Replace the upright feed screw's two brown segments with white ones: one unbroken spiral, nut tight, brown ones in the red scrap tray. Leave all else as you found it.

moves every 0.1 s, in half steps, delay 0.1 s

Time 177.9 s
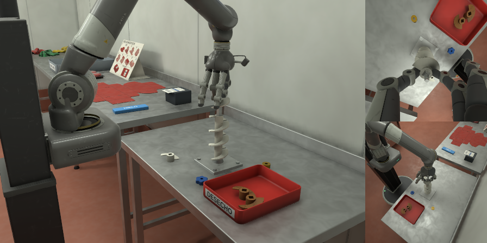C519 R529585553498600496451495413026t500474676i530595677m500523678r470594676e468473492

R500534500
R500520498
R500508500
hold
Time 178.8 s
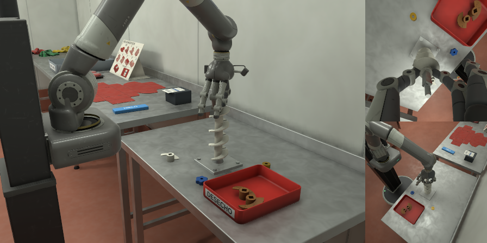C519 R529592553498600496451495413026t500474676i530595677m500523678r470594676e472475492

Rt500496500m500503499
Rt500496500m500503500
Rt500493500i500514492m500507500r500514493
Rt500495500i500522487m500506500r500517491
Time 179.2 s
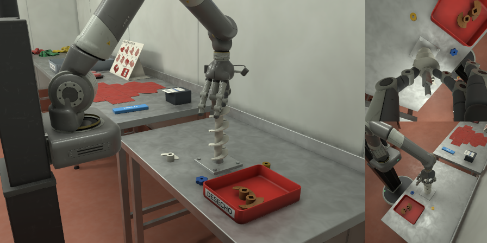C519 R529592553498600496451495413033t500470676i530595677m500527678r470594676e472475492

Ri500523486r500517490
Ri500516489r500516489
R500498500i500510492r500514490
R500488500r500511492
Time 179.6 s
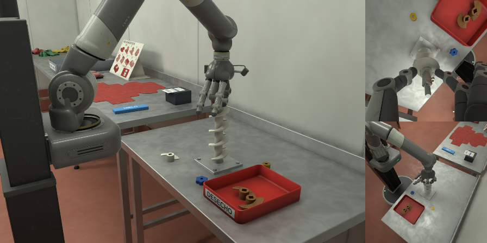C519 R529592553498600496451495413043t500466676i530618663m500532678r470613666e472475492

R500474500
R500452500i500502498r500502498
R500434500
R498426500500498500500r500502498
